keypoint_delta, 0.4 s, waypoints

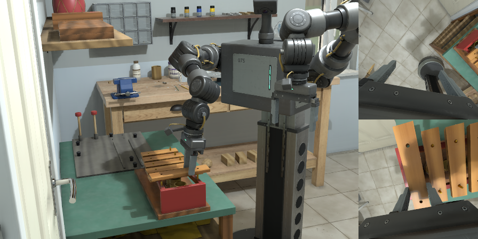R 17 589 1336, -13 99 -4, -31 -1 95, 41. L 323 376 1163, 0 100 0, -72 0 70, 110. Base. Camera 740, -1 29 96, 100 3 0

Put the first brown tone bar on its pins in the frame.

R499526500498501508503501493 L500500500
